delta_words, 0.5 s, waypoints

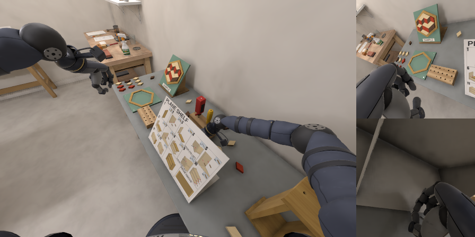R 105 656 381, -1 100 2, -99 -1 -17, 0, tips 18 39 106, 20 53 107, 6 44 64, -10 41 58, -22 41 52. L -270 288 417, 0 100 0, -9 0 -100, 6, tips 18 -32 106, 18 -62 108, 6 -44 74, -10 -40 66, -21 -39 60. Base. Head 0 47. Camera 670, 0 73 68, 100 0 0

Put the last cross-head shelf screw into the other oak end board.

R right 47 down 4 near 26 tipnear 1 cw 14 open 1t500502498i500497498m500500500r500500500l501499500 L near 1 tipaway 0 close 1t500499500i500500500m500500500r500500500l501500500 B500500501 E497501
